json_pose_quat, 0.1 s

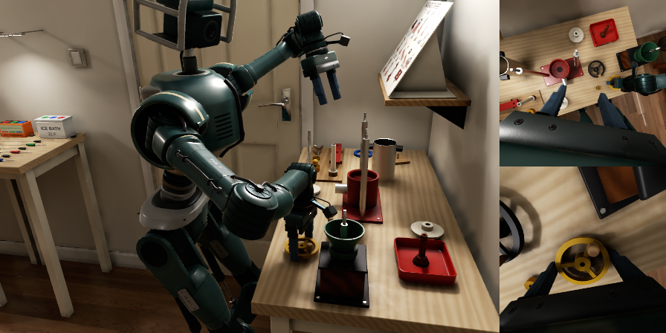R 341 -123 19, 0 1 -100, -25 -97 -1, 95. L 395 102 368, 30 -17 -94, -49 -87 0, 60. Base. Camera 456 -1024 633, -24 89 -38, 97 24 -6
{"right": {"position": [0.341, -0.123, 0.019], "rotation": [0.003, -0.992, 0.126, 0.002], "gripper": 0.095}, "left": {"position": [0.395, 0.102, 0.368], "rotation": [0.045, 0.952, -0.250, 0.169], "gripper": 0.060}, "base": [0.000, 0.000, 0.000]}

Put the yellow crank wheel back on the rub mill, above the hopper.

{"right": {"gripper": 0.080}}
